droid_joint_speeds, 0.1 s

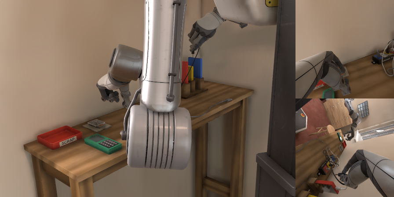R joints 53 36 -51 87 97 -56 -96, 687 -22 209, 46 38 -80, -59 80 4, 0, tips 17 42 132, 18 60 134, 7 49 68, -11 46 60. L joints -26 12 -14 129 -15 -54 57, 422 303 107, 34 -23 -91, -81 -56 -16, 10, tips 17 -32 122, 18 -70 124, 7 -47 80, -11 -43 71. Torso joints 835. Base. Camera -574 415 449, 93 -18 -31, -21 -98 -4

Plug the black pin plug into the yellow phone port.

[0.29, -0.26, 0.20, -0.99, 0.29, -0.40, -0.63, 1.00, 0.000, 0.000, 0.000, 0.000, 0.000, 0.000, 0.000, 0.000, 0.000, 0.000, 0.000, 0.000, 0.00, 0.00, 0.00, 0.00, 0.01, 0.00, 0.00, 0.91, 0.000, 0.000, 0.000, 0.000, 0.000, 0.000, 0.000, 0.000, 0.000, 0.000, 0.000, 0.000, 0.000, 0.000, 0.000, 0.00]
